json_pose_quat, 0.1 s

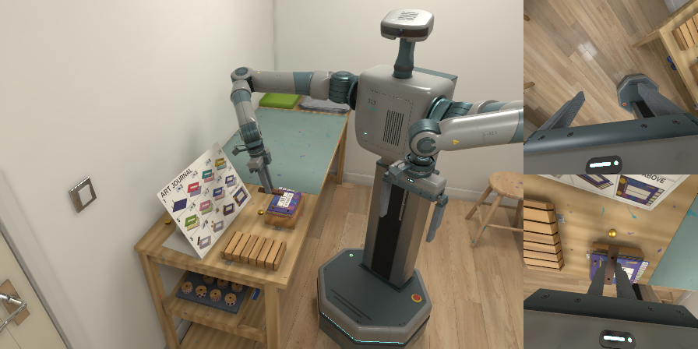R 435 -293 136, -14 22 -97, -86 -51 1, 21. L 473 311 349, 0 0 -100, 0 -100 0, 128. Base. Camera 1237 648 1013, -53 -65 -55, -76 65 -4
{"right": {"position": [0.435, -0.293, 0.136], "rotation": [0.061, -0.861, 0.492, 0.114], "gripper": 0.021}, "left": {"position": [0.473, 0.311, 0.349], "rotation": [0.000, 1.000, 0.000, -0.001], "gripper": 0.128}, "base": [0.000, 0.000, 0.000]}

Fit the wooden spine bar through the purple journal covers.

{"right": {"position": [0.447, -0.279, 0.123], "rotation": [0.065, -0.859, 0.495, 0.110], "gripper": 0.011}, "left": {"rotation": [0.001, 1.000, 0.000, -0.001]}}
